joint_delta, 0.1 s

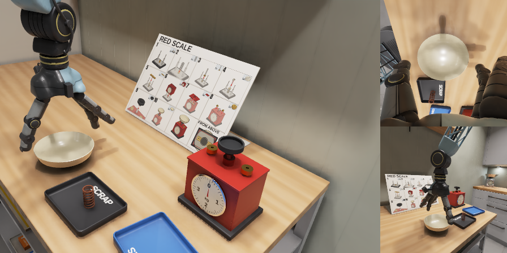R joints 8 31 4 120 -4 30 25, 616 -41 90, 0 0 -100, 91 -42 0, 152, tips 0 -92 176, 30 122 159, 0 90 178, -30 122 159. Torso joints 516. Camera 72 -541 514, 84 25 -49, 34 -94 9

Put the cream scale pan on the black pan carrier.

R499520497503498477500500t500500500i500503497m500500500r500503497
